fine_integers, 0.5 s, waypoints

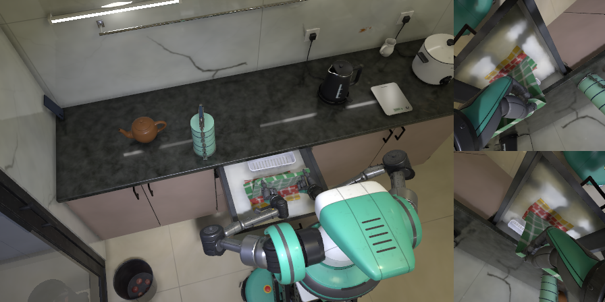R 430 -90 985, 100 0 -7, -7 0 -100, 0, tips 15 40 126, 25 47 125, 6 50 126, -10 43 56, -22 42 51. L 432 113 971, 100 0 -6, 6 0 100, 0, tips 19 -41 125, 21 -53 126, 6 -46 125, -10 -43 56, -22 -42 51. Base. Camera -264 460 2518, 50 -12 -85, -25 -97 -1
43005,-9046,98465,-12629,12577,-11779,0,1459,4048,12555,2532,4679,12452,611,5036,12555,-993,4317,5611,-2186,4185,5116,43235,11316,97136,12548,12530,11818,0,1850,-4092,12479,2066,-5289,12604,642,-4603,12520,-968,-4313,5576,-2184,-4154,5089,0,0,0

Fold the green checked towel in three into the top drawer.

45647,-9127,102334,-12027,11992,-12154,0,1856,7323,11053,1887,3479,11921,490,3717,11683,-1025,4269,5563,-2125,4105,5142,46097,11331,100835,11970,11903,12247,0,1866,-7065,11044,1929,-3652,11956,420,-3280,11668,-977,-4336,5559,-2150,-4154,5090,-4,-20,1
